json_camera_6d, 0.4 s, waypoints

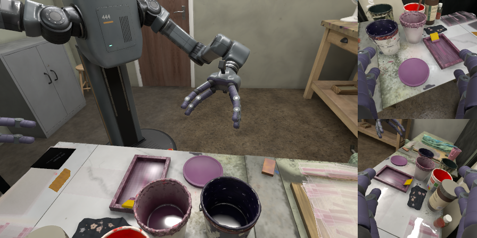R -376 58 403, 96 21 19, 13 27 -95, 151, tips 22 -87 176, 22 87 176, -22 87 176, -22 -87 176. L 102 -16 620, -43 84 -34, -84 -24 48, 151, tips 22 88 176, 22 -88 176, -22 -88 176, -22 88 176. Camera 527, -7 -83 -56
{"right": {"position": [-0.376, 0.058, 0.403], "rotation": [0.248, -0.939, -0.237, 0.125, 0.274, -0.954], "gripper": 0.151, "thumb": [0.022, -0.087, 0.176], "index": [0.022, 0.087, 0.176], "middle": [-0.022, 0.087, 0.176], "ring": [-0.022, -0.087, 0.176]}, "left": {"position": [0.102, -0.016, 0.620], "rotation": [-0.322, -0.488, -0.812, -0.845, -0.239, 0.478], "gripper": 0.151, "thumb": [0.022, 0.088, 0.176], "index": [0.022, -0.088, 0.176], "middle": [-0.022, -0.088, 0.176], "ring": [-0.022, 0.088, 0.176]}}

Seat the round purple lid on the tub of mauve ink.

{"right": {"position": [-0.377, 0.057, 0.403], "rotation": [0.247, -0.940, -0.237, 0.125, 0.273, -0.954], "gripper": 0.151, "thumb": [0.022, -0.087, 0.176], "index": [0.022, 0.087, 0.176], "middle": [-0.022, 0.087, 0.176], "ring": [-0.022, -0.087, 0.176]}, "left": {"position": [0.079, 0.132, 0.627], "rotation": [-0.249, -0.351, -0.903, -0.940, -0.138, 0.313], "gripper": 0.151, "thumb": [0.022, 0.088, 0.176], "index": [0.022, -0.088, 0.176], "middle": [-0.022, -0.088, 0.176], "ring": [-0.022, 0.088, 0.176]}}
